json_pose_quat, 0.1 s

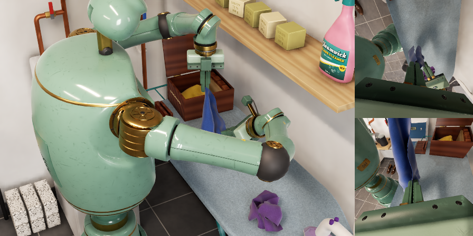R 397 -54 1040, -31 76 -58, 91 42 6, 2. L 361 32 1171, -3 -9 -100, 91 -41 1, 2. Base. Camera -268 -1173 2016, 33 75 -58, 91 -41 -1
{"right": {"position": [0.397, -0.054, 1.040], "rotation": [0.373, -0.469, -0.754, -0.269], "gripper": 0.002}, "left": {"position": [0.361, 0.032, 1.171], "rotation": [0.028, 0.838, 0.544, -0.036], "gripper": 0.002}, "base": [0.000, 0.000, 0.000]}

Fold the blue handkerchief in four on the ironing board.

{"right": {"position": [0.386, -0.070, 1.053], "rotation": [0.322, -0.515, -0.756, -0.245], "gripper": 0.000}, "left": {"position": [0.356, 0.037, 1.163], "rotation": [0.036, 0.818, 0.572, -0.046], "gripper": 0.000}}
